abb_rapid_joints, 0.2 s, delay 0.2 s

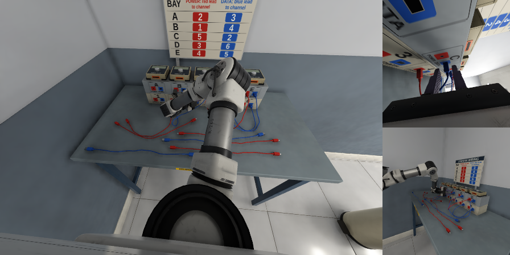R joints 15 114 -135 101 -138 107 47, 857 -7 115, 65 -76 -1, 1 0 100, 28. Torso joints 606. Base. Head 5 50. Camera 247 7 544, 64 6 -77, 9 -100 0
MoveAbsJ [15.3,114.2,-134.7,100.7,-137.8,107.0,47.4], vmax, fine, tool0;
g_MoveTo 28.0;
Set_torso [606.5];
Set_base [0.0,0.0,0.0];
Set_head [5.0,49.9];

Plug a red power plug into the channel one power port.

MoveAbsJ [15.5,117.3,-124.9,104.7,-127.6,113.4,50.5], vmax, fine, tool0;
